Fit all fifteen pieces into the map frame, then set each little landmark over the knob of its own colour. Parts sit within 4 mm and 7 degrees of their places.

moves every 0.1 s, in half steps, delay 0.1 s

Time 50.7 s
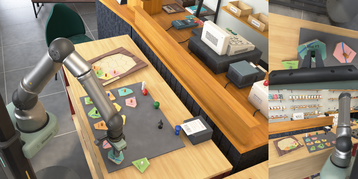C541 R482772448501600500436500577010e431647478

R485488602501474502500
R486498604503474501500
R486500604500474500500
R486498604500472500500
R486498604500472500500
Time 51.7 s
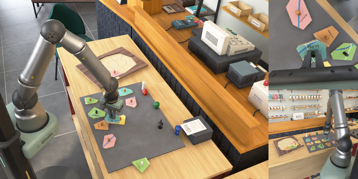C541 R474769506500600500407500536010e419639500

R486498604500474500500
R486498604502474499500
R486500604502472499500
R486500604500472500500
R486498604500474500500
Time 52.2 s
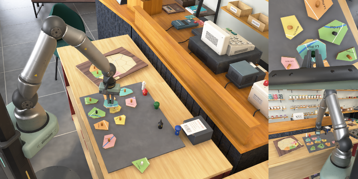C541 R470769535500600500401500511010e417640511

R486498604500474500500
R486498604500474500500
R486500604501474502500
R486500604502474499500
R486500604502472499500
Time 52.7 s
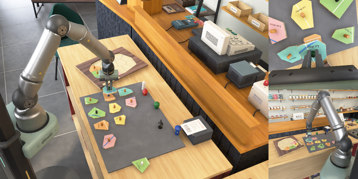C541 R466769564499600500401499485010e418645523

R486498604500472500500
R486498604500474500500
R484498604502474499500
R484500604502474499500
R486500604500474500500
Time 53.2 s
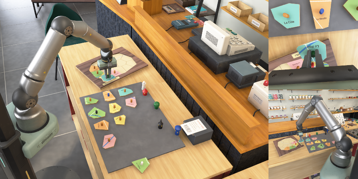C541 R462768593500600500408500460010e419652536

R487500606500474500500
R486500604502474499500
R487504599502474499500
R487508593502476499500
R491518568500482500500
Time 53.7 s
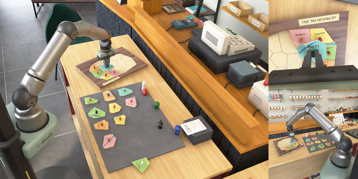C541 R458769622499600500421500438010e420666550

R494522540500490500500
R497514518
R499504504
hold
hold
R502512499
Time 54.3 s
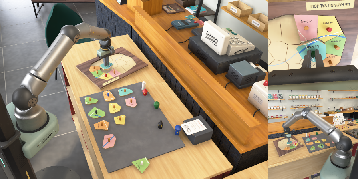C541 R457772630499600500425500433010e421674557

R502524499
R500526500500498500500
R500520500
R500516500
R500512500
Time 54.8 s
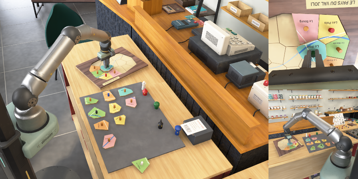C541 R457777630499600500426500433010e422677558

R497510497
R496510495
R496512495
R499514496
hold
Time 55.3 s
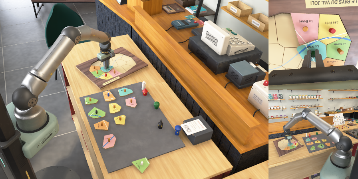C541 R457779629500600500426500433010e422677558

hold
R500498500501502502500
R501484504503504503500
R502482506
hold
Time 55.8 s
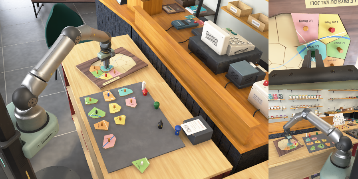C541 R457777630499600501425500434010e422676558

hold
hold
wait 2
R499504498
R499510498
R500512500
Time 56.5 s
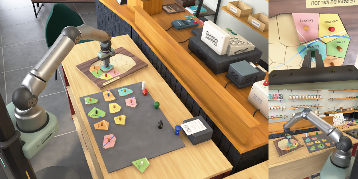C541 R457777630499600502425500434010e422676558

R500512500
R499510496
R497510492
R497512492
R498514494
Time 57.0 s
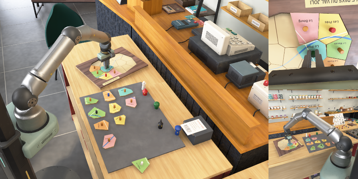C541 R457779630500600502425501434010e422676558

hold
hold
R500498500
R501484504
R503482503
R501492502
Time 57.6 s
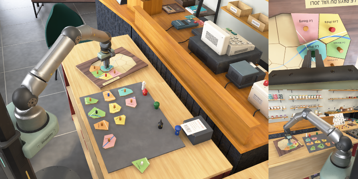C541 R457777630499600502425500434010e422676558

hold
hold
R500498500500498500500
R500500500
R500506500500498500500
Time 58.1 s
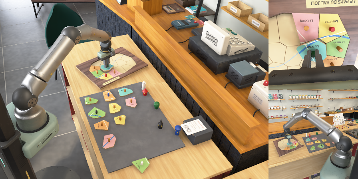C541 R457776630499600501425500433010e422676558

R500510500
R500512500
R499512498
R498510494
R497510492500502500500
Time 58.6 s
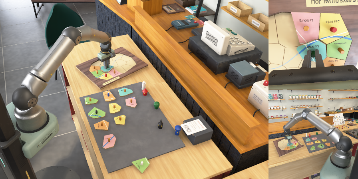C541 R457779630499600502426500433010e422677558

R497512492
R498514494
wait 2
R498498501
R499486504499500503500
R502482506
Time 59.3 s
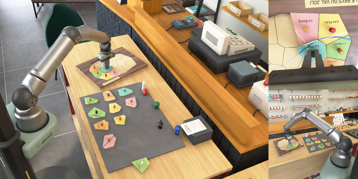C541 R457779630499600501425500433010e422676558

hold
hold
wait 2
R500502500
R500506500
R500508500
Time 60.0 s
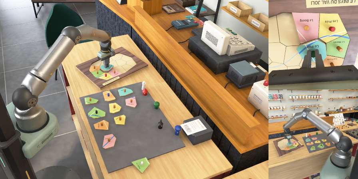C541 R457777630499600501425500433010e422676558

R500510500
R499512498
R498512494
R499510492
R497512492500502500500
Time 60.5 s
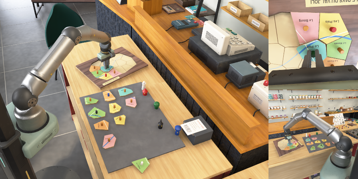C541 R457779630499600501426500433010e422677558

R498514494
hold
hold
R499498498
R499484503499498504500
R499482504501498502500
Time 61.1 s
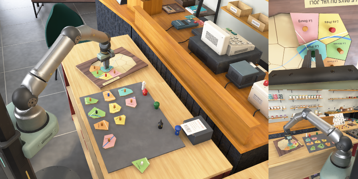C541 R457779629500600501425500434010e422676558

hold
hold
hold
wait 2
R501504502
R500510500
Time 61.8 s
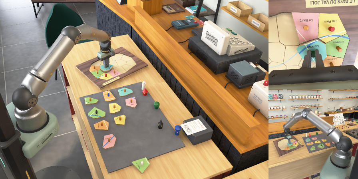C541 R457776630499600501426500433010e422676557

R500512500
R502510499
R501510496
R499510492500502500500
R499512492
